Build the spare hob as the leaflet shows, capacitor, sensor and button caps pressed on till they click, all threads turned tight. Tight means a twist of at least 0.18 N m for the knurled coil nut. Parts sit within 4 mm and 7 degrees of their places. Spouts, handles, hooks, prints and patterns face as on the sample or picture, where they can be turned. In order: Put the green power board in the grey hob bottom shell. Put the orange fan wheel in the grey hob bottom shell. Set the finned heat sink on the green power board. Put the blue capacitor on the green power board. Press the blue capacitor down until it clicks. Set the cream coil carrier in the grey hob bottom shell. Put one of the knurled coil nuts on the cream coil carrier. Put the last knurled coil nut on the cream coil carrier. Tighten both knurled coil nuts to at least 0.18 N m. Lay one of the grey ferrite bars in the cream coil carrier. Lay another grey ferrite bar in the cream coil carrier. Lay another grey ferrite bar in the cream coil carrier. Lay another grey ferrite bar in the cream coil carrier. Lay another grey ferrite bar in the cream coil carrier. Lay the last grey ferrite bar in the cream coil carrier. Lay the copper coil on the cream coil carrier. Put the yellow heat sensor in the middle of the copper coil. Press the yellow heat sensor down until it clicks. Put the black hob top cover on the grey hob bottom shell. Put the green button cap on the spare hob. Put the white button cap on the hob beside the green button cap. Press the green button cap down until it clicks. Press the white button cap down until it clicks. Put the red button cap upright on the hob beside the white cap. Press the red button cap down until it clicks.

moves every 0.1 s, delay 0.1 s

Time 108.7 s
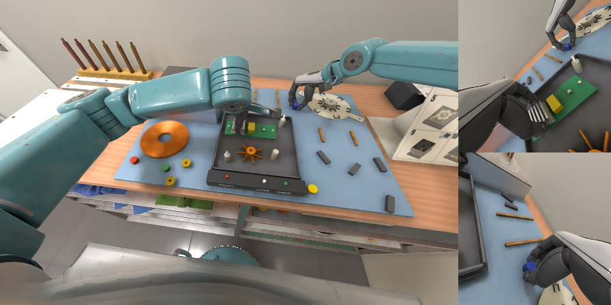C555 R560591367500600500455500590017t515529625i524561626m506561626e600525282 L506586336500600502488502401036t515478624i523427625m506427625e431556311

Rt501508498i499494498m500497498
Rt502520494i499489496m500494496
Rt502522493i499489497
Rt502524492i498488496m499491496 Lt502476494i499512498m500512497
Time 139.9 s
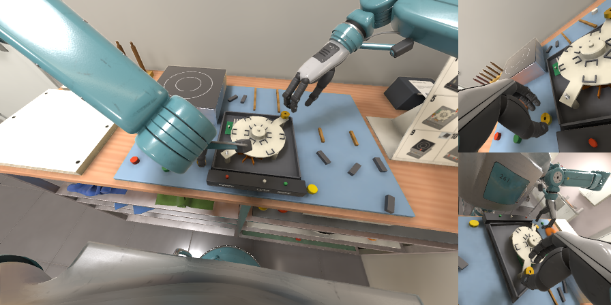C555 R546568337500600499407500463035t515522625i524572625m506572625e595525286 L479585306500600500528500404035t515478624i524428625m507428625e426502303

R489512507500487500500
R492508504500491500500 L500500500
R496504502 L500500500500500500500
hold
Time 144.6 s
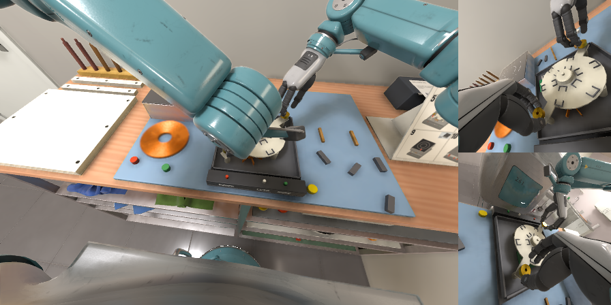C555 R541574340500600500417500445035t515522625i524572625m506572625e584528292 L497578307501600500526500404018t515469624i524436625m506437625e441498302

L500506500
hold
Li499506498
Lt502488497m500505498
Lt502487496i499507497m500506497
R500501500 Lt502486496i499507498
R501506501 Lt502487496m500505498
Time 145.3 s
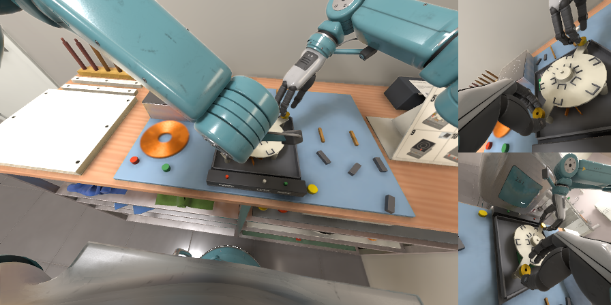C555 R541574340500600500417500445035t515522625i524572625m506572625e584528292 L497579307500600500526500404018t515470624i524436625m507437625e442499302

R501512501 Lt502488497
R500514501 Lt502489497i499506498
R500512500
R500507500
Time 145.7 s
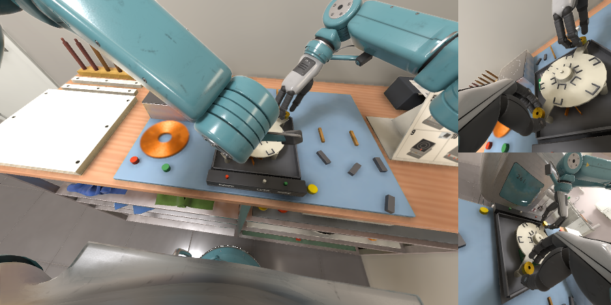C555 R541578340500600500417500445035t515522625i524572625m506572625e584530292 L497579307500600500526500404018t515470624i524436625m507436625e442499302

Lm499504499
hold
Rt500504500i500497500m500498500
Rt500506500i500495500m500496500
Ri500495500m500496500 Lt502490498
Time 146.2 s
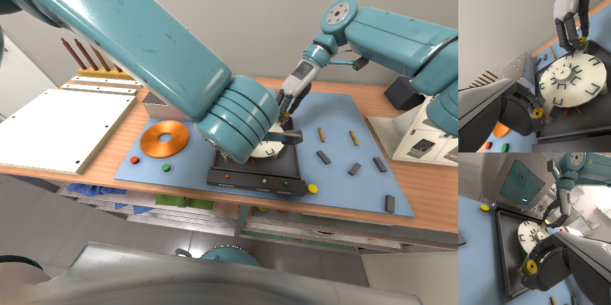C555 R541579340500600500417500445034t515522625i524571625m506571625e584531292 L497579307500600500526500404018t514470624i524436625m506436625e442499303

Rt500505500i500495500m500496500
Rt500505500i500495500m500496500
Rt500500499i500495500m500496500 Lt503490497
Rt500499500i500495500m500496500
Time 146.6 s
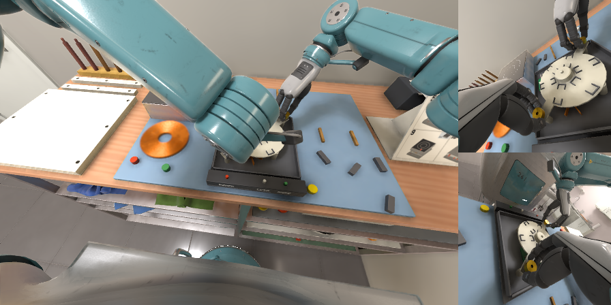C555 R541579340500600500417500445022t515528625i524565625m506566625e584531292 L497579307500600500526500404018t514470624i524436625m506436625e442499302

Ri499500500m500495500
Rt500505499i499498499m500500499
Rt501511498i499497499m500499499
R501501500500503499500i500495499 L501501500500503500500
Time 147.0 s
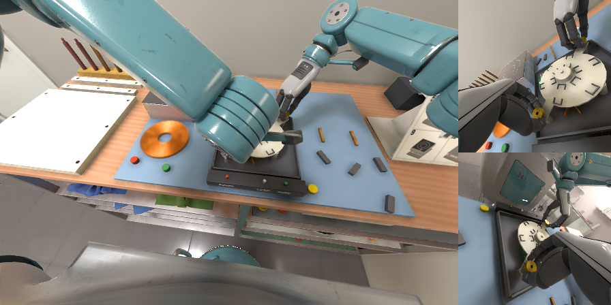C555 R540579340500600500417500445021t515528625i524563626m506564625e584531292 L497579307500600500526500403018t515470624i524436625m506436625e442499303

R501501500500522499500m500497499e524494489 L500500501500516500500
R500500500500544500500 L500500501500530500500
R500500500500555501500t501509498i499494499m500496499e550486469 L500499501500538500500
R500500500500556501500t502510497i498494498 L500500501500539500500t501491498i499505499m501503499
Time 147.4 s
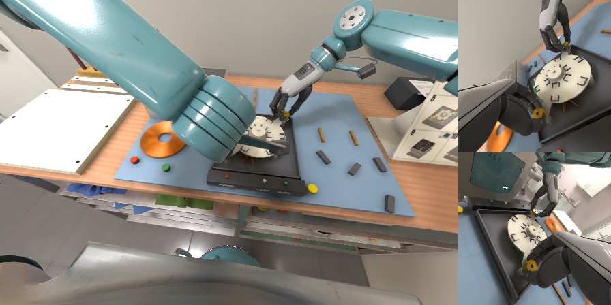C555 R541579340501600500401501483019t514530624i525563626m506564625e594529288 L497579307500600500497500400018t515470624i524436625m506437625e435499303

R500500500500552501500t502511497i498493498m500495498 L500500500500536500500t501490497
R500500500500547501500e515468478 L501500500500532500500t501489497e465509497
R500500501500542501500t503511497 L501500500500528499500t501493498i499504499m500502499
R500500501500537501500e491458489 L500499500500525499500t501492498
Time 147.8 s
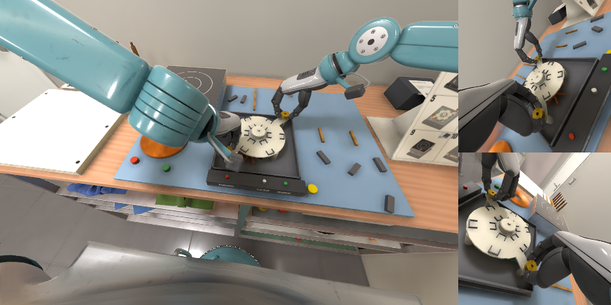C555 R541580340501600500415501553018t514530624i524563626m506563625e606520276 L497579307500600500449500414019t515470624i524437625m507437625e419503302

R500500501500533500500 L501500500500523500500t501491498i499504499
R500500500500532500500 L501500500500522500500t502490498i499505499m500504499e484504495
R500500500500532500500e479472498 L500500500500522500500t502489497
R500500500500533500500e489491502 L500500500500522500500
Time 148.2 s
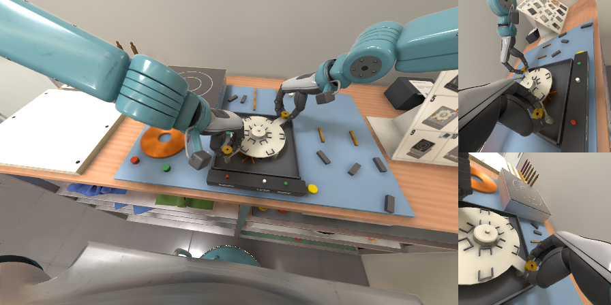C555 R541580340500600500450500587018t515530624i524563626m506563625e599501273 L497579307500600500423500436019t515471624i523436625m506437625e410506301

R500500501500533500500e495504507 L501500500500522500500i499506498
R500500501500535500500e496511511 L501500500500523500500
R501500501500541500500e488511516 L500500499500527500500
R501500501501546500500 L501500500500531500500e493516504
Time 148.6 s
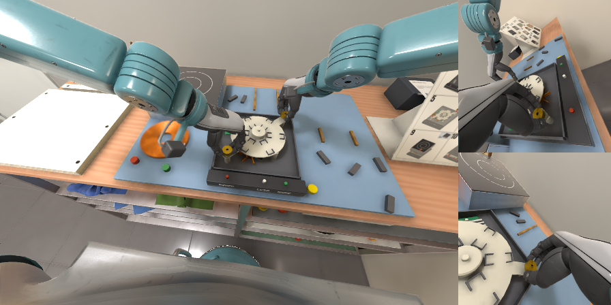C555 R540580340500600499498501600018t515530624i524563626m506563625e596501275 L497579307500600500406500465019t515471624i523437625m506437625e405506299

R500500501501551500500 L500500500500535500500e494534511
R500500501500555500500 L500500500500538500500
R501500501500557500500e460511522 L500500499500540500500
R501500501500557500500e466525524 L500500499500540500500
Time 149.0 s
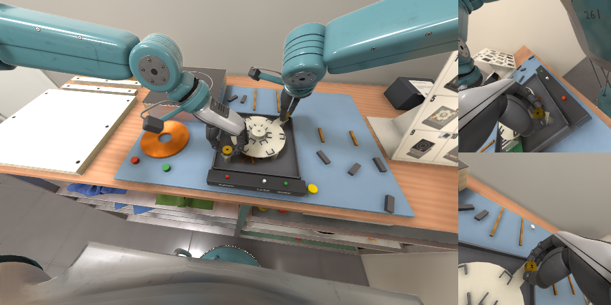C555 R540580341500600500567500574018t515529624i524562626m506563624e582501283 L497579307500600500401500515019t515471624i523437625m506437625e403517302

R501500500500557499500 L500500499500540500500
R501501500500557499500t502510497i499496498m500498499 L500500499500540500500t500491498i499504499m500503499
R501500500500557500500t501504500i500499500m500499500 L500500499500539500500t500497500i500502500m500501500e529511513
R501500500500553501500t501500500i500501500m500501500 L500500499501535500500t500501500i500499500m500499500
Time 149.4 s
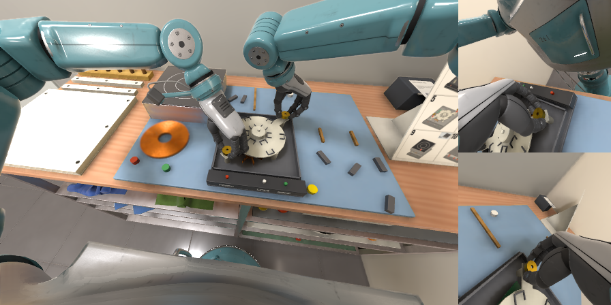C555 R541580340501600500600499501018t514529624i524562625m506563624e567511292 L497579307501600499426501567019t515471624i523436625m506437625e411527308

R500500500499516500500t501499500i500501500m500501500 L500500499501504500500t501501500i500499500m500499500
R500501500499473500500t501499500i500502500m500502500 L500501500500468501500t501501500i500498500m500498500e476490490
R500500499500449500500t501498500i500503500m500503500 L499500500500448501500t500501500i500497500m500497500
R500500499500445501500t500496500i500504500m500504500e535479486 L500499500500444500500t500502500i500497500m500497500e469467478
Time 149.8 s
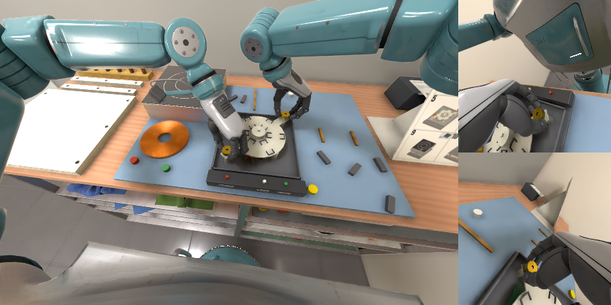C555 R541580341500600500600500497023t515527625i524564626m506565625e564515293 L497580307500600500419500559023t515473624i523435625m506435625e412527309

R500500500500452501500m500502500 L501500500500451499500
R500500500500461500500t500499500i500504500m500501500 L500499500500460499500m500498500
R499500500500466500500m500501500e525492489 L500500500500465500500e502463486
R500500500500467501500 L500500499500467500500e505471490
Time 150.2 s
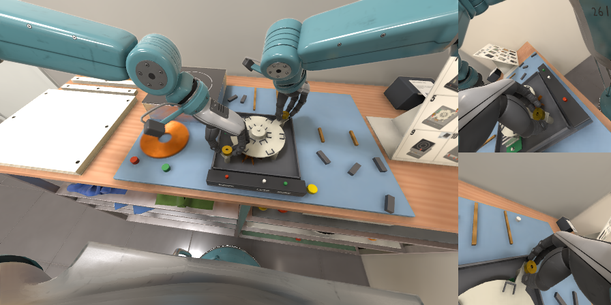C555 R540580341501600500580500560029t514524625i524568625m506568625e577508288 L496579307500600500400500495027t515474624i523432625m506432625e403514301

R501500500500468501500 L500500498499467500500t500501500i500499500e504492498
R500500500500468500500 L500500500499466500500e503509506
R500500500500466500500 L500500502500464500500e507517512
R500500500500458500500 L501499501501457499500e521512515
